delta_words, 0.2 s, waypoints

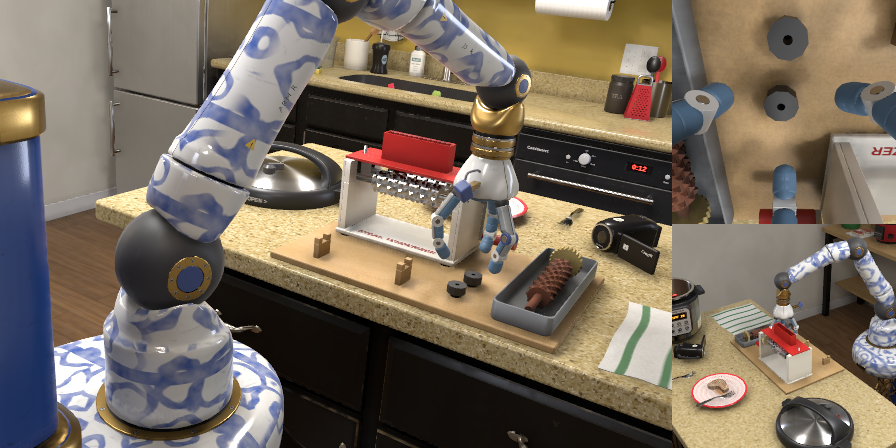R 239 371 945, 0 100 0, -46 0 89, 72, tips 0 -44 147, 38 22 147, -38 22 147. Base. Camera 438, 3 34 94, 100 -8 0

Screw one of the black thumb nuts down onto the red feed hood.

R down 15 tipaway 0 close 18t500511500i491495500m509494500 B500500500
